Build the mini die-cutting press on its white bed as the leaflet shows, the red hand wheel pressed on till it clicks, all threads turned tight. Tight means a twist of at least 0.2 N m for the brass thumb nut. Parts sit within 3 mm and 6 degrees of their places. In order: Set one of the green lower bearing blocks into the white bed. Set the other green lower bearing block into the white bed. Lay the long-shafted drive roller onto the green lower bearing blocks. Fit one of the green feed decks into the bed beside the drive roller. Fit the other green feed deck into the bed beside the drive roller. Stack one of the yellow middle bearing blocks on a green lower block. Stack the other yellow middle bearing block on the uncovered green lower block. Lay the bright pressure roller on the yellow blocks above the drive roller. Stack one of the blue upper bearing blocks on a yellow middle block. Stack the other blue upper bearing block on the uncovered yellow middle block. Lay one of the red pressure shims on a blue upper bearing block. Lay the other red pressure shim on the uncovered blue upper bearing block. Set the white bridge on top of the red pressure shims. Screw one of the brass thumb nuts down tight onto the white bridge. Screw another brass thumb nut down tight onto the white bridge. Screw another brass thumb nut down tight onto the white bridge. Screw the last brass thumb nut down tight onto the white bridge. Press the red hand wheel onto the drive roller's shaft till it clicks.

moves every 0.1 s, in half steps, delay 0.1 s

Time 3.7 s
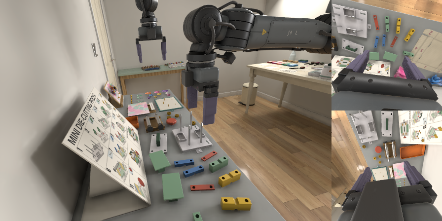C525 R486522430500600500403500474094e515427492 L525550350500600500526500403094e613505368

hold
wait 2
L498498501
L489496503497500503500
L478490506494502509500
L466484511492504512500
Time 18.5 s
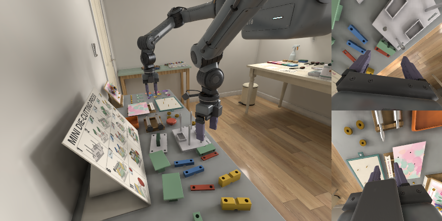C525 R473579480500600500403500474040e517474527 L537589380499600499573501568086e550472324

L501558498500558500500e509558496
L499546498499526502500e505542504
L501528498499510502500e500520506
L500508500500502500500e501510502
Le502504499
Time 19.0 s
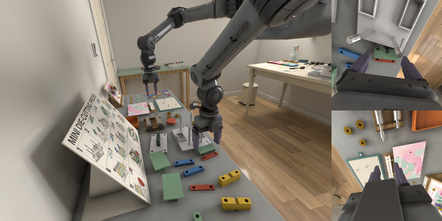C525 R473580480500600500403500474040e517474527 L537601379499600499593502537086e551484325

hold
hold
hold
hold
L499516502506498502500
L498532501510494503500
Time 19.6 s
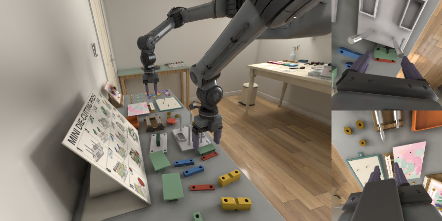C525 R473580480500600500403500474040e517474527 L537601380499600499593501537086e551484324

L500534500508496502500
L500528500e509526496
L500516500e507520498
Le502506499
hold
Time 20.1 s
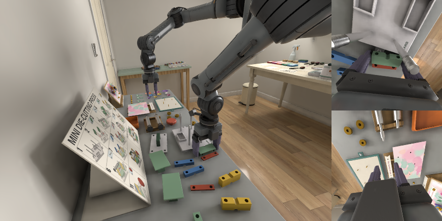C525 R473580480500600500403500474040e517474527 L537608380498600504592501540086e554491322

hold
L499500502500500500476
hold
L500500500
hold
hold
